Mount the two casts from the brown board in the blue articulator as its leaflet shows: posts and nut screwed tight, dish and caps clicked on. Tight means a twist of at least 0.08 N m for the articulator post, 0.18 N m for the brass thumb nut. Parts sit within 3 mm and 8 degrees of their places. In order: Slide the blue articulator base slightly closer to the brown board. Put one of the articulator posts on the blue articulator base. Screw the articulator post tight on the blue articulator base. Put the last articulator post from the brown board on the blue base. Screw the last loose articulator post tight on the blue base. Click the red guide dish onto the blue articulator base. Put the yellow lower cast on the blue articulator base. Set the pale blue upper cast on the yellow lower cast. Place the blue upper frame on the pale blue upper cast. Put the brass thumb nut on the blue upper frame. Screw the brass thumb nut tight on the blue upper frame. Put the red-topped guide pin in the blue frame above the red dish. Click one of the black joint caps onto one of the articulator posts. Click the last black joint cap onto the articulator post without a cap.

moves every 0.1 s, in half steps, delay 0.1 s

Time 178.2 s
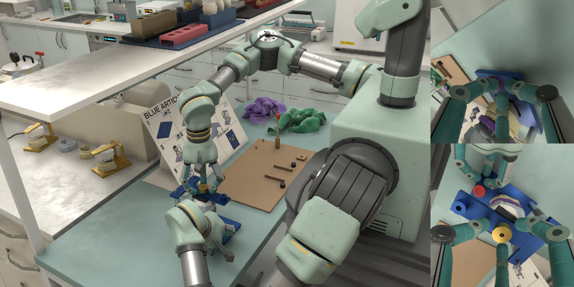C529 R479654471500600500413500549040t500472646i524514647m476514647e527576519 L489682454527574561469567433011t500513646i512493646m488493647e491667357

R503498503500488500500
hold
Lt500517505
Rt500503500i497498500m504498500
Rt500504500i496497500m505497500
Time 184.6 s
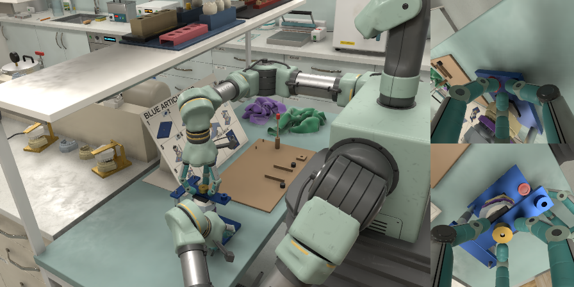C529 R479654471500600500488500401039t500473646i524514647m477514646e526597523 L489683454528574561469567433011t500513645i512493646m488493647e491668357

R503496500500368500500e501476499 Lt500517506
R503498500500368500500 Le504500499
R503498500500368500500
R501496501500368500500
R503498503500370500500 Lt500516506
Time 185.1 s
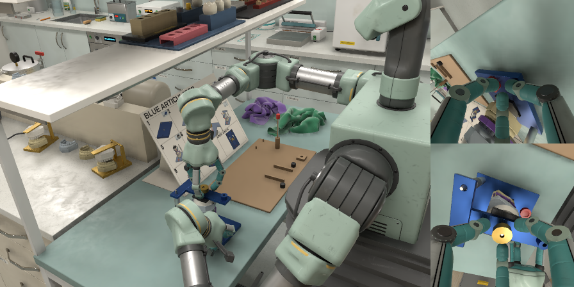C529 R479655471500600500571500430038t500473646i523514646m477514646e527590522 L489683454527574561469567433011t500513645i512493646m488493647e491668357

R503500500500370500500
R503496500499370501500
R503498500500368500500e501488499
R501496501500368500500
R501498501500368500500
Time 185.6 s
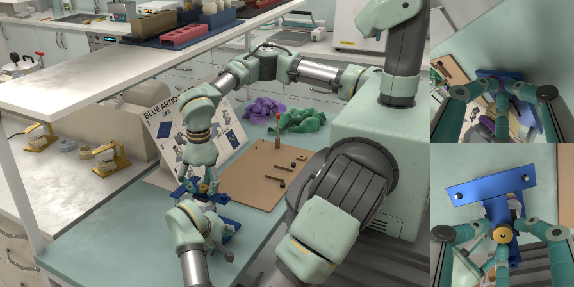C529 R479654471500600500595500532038t500473646i523514646m477514646e527585522 L489683454528574561469567433011t500513646i512493646m488493647e491667356

R501496501500368500500
R503498500500368500500
R503496500500368500500
R503498500500370500500
R503498500499370499500
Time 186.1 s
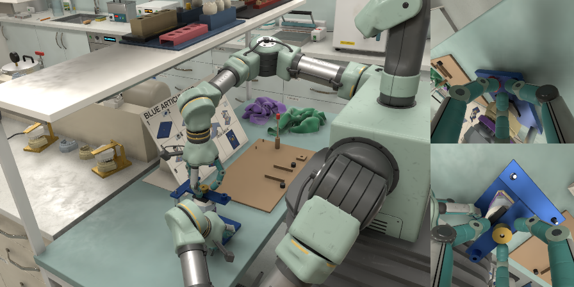C529 R479654471500600500524500597038t500473646i523514646m477514646e527581520 L489683454528574561469567433011t500513646i512493646m488493647e491667356

R501498501500368500500
R503498500500368500500
R501496501500368500500
R504496501499368499500
R503498503499376499500
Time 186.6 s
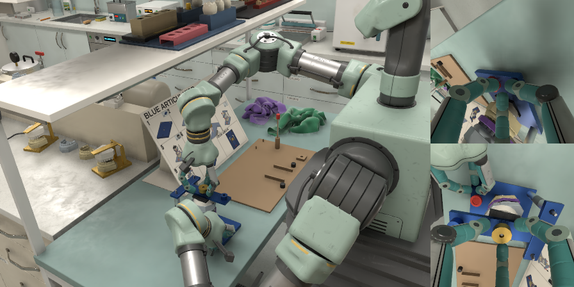C529 R479654471500600500431500572038t500473646i523514646m477514646e527577519 L489683454528574561469567433011t500513646i512493646m488493647e491667356

R503498500500414500500
R501498501500456500500
Lt500516505
hold
hold
